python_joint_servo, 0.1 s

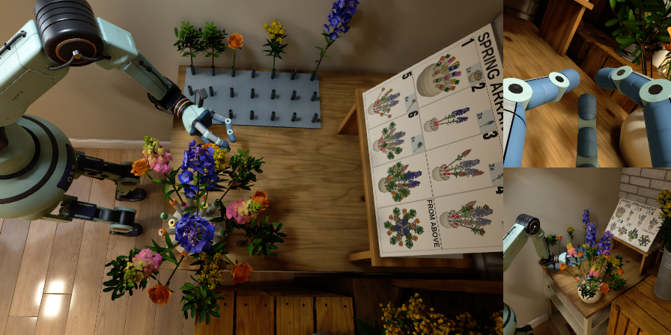R joints -24 42 114 63 -93 78, 552 18 147, 75 -65 10, -65 -76 -5, 18, tips 0 -16 146, 15 9 147, -15 8 147. Torso joints 204. Base. Camera 589 -324 955, 4 32 -95, 100 1 4
arm.servo_j([-0.411, 0.742, 1.986, 1.091, -1.620, 1.366])
arm.gripper.move(0.018)
arm.move_thumb(0.000, -0.016, 0.146)
arm.move_index(0.015, 0.009, 0.147)
arm.move_middle(-0.015, 0.008, 0.147)
torso.move(0.204)
base.move(0.000, 0.000, 0.000)

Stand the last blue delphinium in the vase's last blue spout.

arm.servo_j([-0.389, 0.737, 1.984, 0.905, -1.548, 1.361])
